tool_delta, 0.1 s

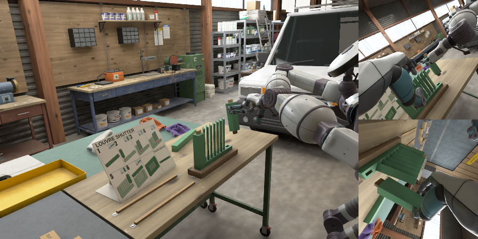R 302 424 1515, -64 25 72, -75 -2 -66, 44, tips 22 27 153, 30 91 155, 6 92 154. L 324 383 1223, -16 87 47, 30 50 -81, 29, tips 24 -24 133, 24 -92 135, 9 -54 92. Base. Camera 708, -2 30 95, 100 6 0

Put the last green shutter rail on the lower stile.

R525501498487488497485t503527493i499479495m500494499 L500500500500500500501t500500500i500500500m500500500 B500500500
